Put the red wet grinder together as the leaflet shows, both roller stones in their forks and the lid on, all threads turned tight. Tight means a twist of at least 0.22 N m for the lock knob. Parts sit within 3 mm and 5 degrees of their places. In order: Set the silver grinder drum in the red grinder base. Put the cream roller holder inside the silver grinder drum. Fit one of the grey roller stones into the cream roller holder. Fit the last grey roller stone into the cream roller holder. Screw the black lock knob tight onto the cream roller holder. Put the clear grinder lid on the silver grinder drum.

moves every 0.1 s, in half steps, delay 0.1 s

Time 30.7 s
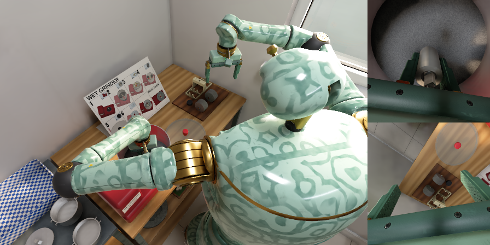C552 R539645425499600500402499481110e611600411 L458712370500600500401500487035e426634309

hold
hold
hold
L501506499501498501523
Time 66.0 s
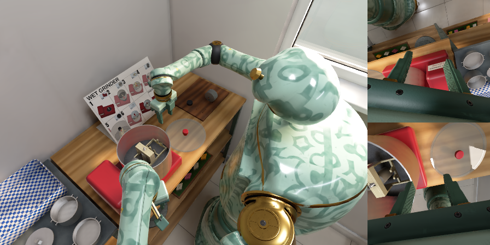C552 R481679403499600500561501579053e537629450 L475666300500600500407500464058e479634230

R569520591
R568528590
R566530588
R566532588
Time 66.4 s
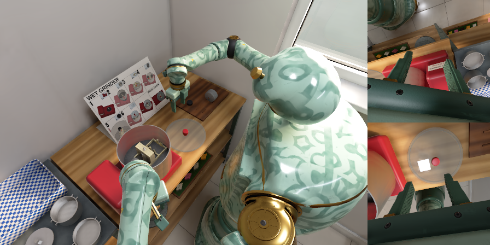C552 R495683422499600500561501579056e557630460 L475666300500600500407500464058e480634230

R566532588501500499503
R566532588
R565532587500500500503
R565530587
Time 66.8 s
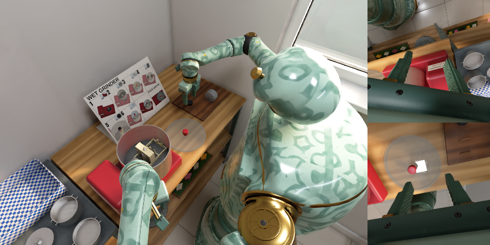C552 R508690441500600500561500579059e577629465 L475666300500600500407500464058e480634230

R565530587
R565532587
R565532587
R565530587
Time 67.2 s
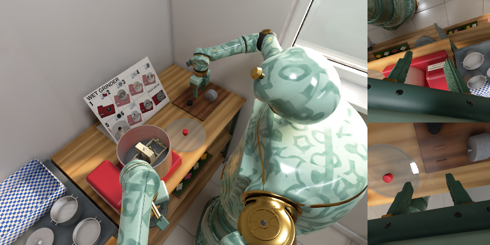C552 R522696459500600500561500579060e592626465 L475666299500600500407500464058e480634230

R565530587500500500503
R564530585
R560528578
R545522562
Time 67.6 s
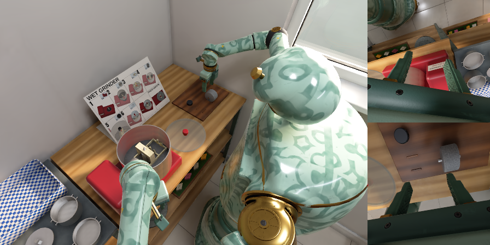C552 R535703477500600499561501579063e602623464 L475666299500600500407500464058e480634230

R530514543
R517506522
hold
hold
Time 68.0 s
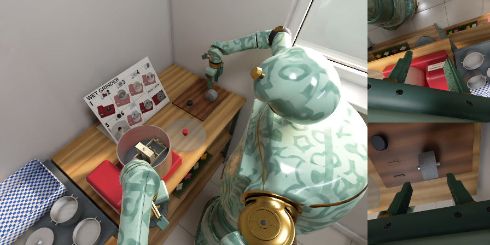C552 R542707487500600500561501579063e604622464 L475666300500600500407500464058e480634230

hold
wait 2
R497500500
hold
hold
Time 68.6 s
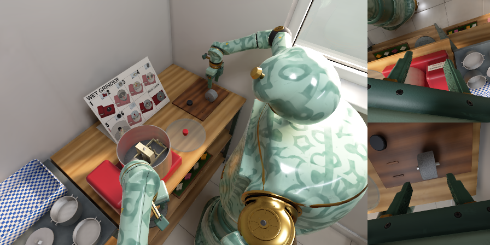C552 R542707487500600500561500579063e604622464 L475666300500600500407500464058e480634230

hold
R501514499501502501500
R500530497504502504500
R500550497505502506500
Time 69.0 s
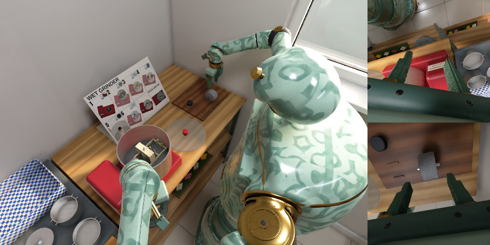C552 R542708487499600500561500579063e604623464 L475666299500600500407500464058e480634230

R501560499505502506500
R501558499
R501548499
R500536500501500501500
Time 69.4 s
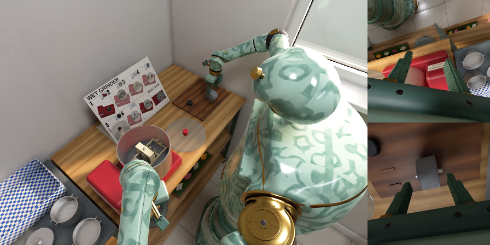C552 R542719487496600503562500578063e601626464 L475666300500600500407500464058e480634230

R501528499
R501516499
hold
hold
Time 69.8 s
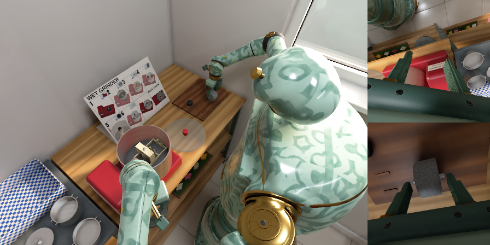C552 R542725487495600504562500578063e599628464 L475666300500600500407500464058e480634230

R500498500500500500460
R500498500500500500460
R500498500500500500460
hold
R501500499500500500460
R501500499500500500490
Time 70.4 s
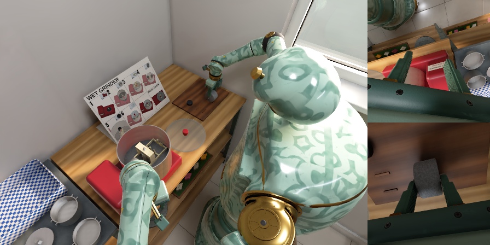C552 R542725487495600504562500578039e599628464 L475666300500600500407500464058e480634230

R501500499500500500490
R500500500500500500490
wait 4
R497482494
R489462485
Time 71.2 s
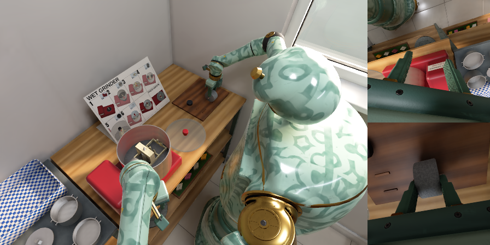C552 R542725487495600504562500578040e599628464 L475666299500600500407500464058e480634230

R476442468500500500500
R462430448
R451430434
R444438424499500499500
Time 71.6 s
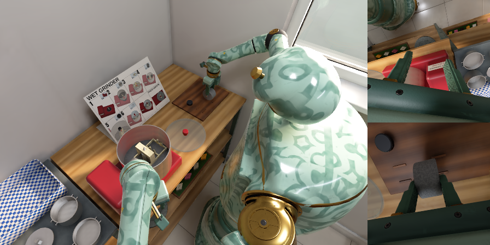C552 R536714479496600504562500578040e601625464 L475666300500600500407500464058e480634231

R442444421
R439444420
R442444421e454508506
R443444419499498499500e449508506
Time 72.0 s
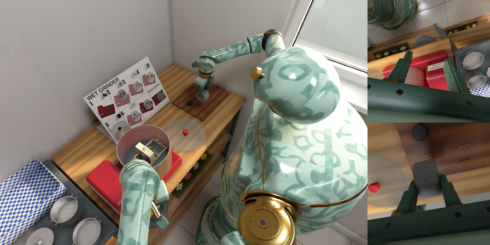C552 R524702463496600503562500578040e597626465 L475666300500600500407500464058e480634231

R442444421e440506505
R440444419
R442444421
R442444421497500500500
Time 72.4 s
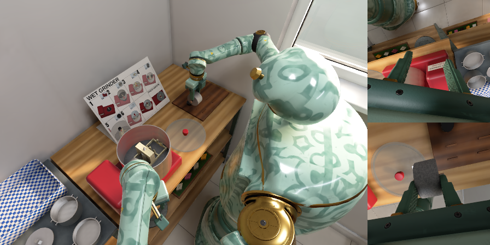C552 R514692448497600503562499579040e585628466 L475666300500600500407500464058e479634231

R442444421
R442446421499500499500
R442446421
R442444421
